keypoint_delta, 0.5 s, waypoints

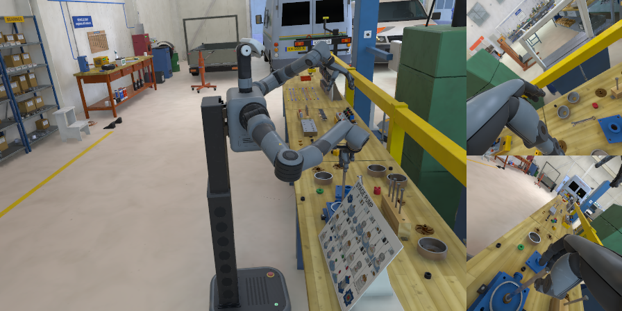R 447 659 1387, 0 99 10, 11 -10 99, 25, tips 16 27 123, 25 68 124, 6 69 124, -13 40 65. L 522 390 1758, 0 100 0, -100 0 -3, 96, tips 17 13 122, 29 -106 123, 6 -107 125, -18 -107 121. Base. Camera 933, -3 38 92, 100 7 0

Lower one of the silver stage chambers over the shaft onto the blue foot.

R503484501499499503498500494t501499500i500500500m500499500r500500502 L500500500 B500500500
